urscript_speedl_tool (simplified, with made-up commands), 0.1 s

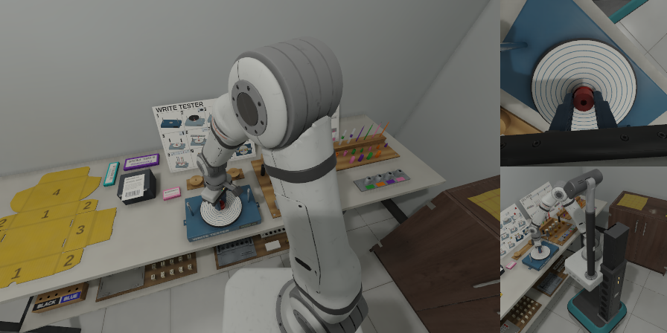R -109 618 382, 0 100 0, -48 0 -88, 27. Base. Camera 1544, 0 74 68, 100 0 0

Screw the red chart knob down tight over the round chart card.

speedl(in_tool([-0.003, -0.002, 0.000, 0.00, 0.00, 2.20]), a=5)
rq_move(215)
set_base([0.000, 0.000, 0.00])
